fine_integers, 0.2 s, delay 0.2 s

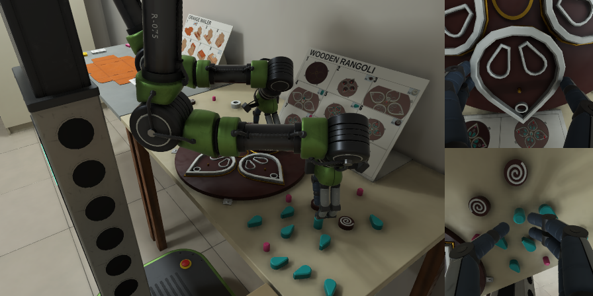R 310 -359 65, 0 0 -100, -51 -86 0, 25, tips 0 -22 145, 12 20 146, -12 21 147. L 442 -3 52, 0 0 -100, 19 98 0, 119, tips 0 67 146, 12 -70 146, -12 -68 147. Base. Camera -180 -726 598, 45 72 -53, 83 -56 -5
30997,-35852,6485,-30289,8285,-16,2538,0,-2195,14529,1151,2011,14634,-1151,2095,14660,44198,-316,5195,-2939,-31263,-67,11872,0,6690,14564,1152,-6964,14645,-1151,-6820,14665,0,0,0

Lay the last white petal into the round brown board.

30997,-35854,6490,-30299,8288,-19,2535,0,-2234,14511,1152,1928,14636,-1152,2079,14732,44297,-185,5137,-2961,-31257,-57,10399,0,5244,14836,1152,-5661,14946,-1151,-5526,14955,20,18,1
